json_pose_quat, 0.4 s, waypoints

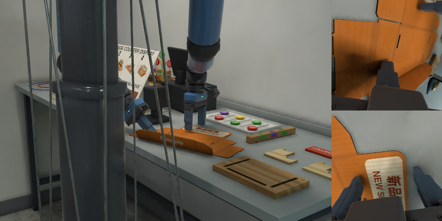R 500 34 20, -5 -1 -100, 100 -3 -5, 90. L 344 125 16, 3 -74 -67, -5 -67 74, 0. Base. Camera -890 -682 468, 83 50 -25, 52 -85 0
{"right": {"position": [0.500, 0.034, 0.020], "rotation": [0.012, -0.716, -0.698, 0.023], "gripper": 0.090}, "left": {"position": [0.344, 0.125, 0.016], "rotation": [0.407, 0.913, -0.019, 0.023], "gripper": 0.000}, "base": [0.000, 0.000, 0.000]}

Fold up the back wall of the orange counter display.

{"right": {"position": [0.500, 0.034, 0.012], "rotation": [0.012, -0.715, -0.698, 0.023]}, "left": {"position": [0.344, 0.125, 0.005], "rotation": [0.400, 0.916, -0.020, 0.024]}}
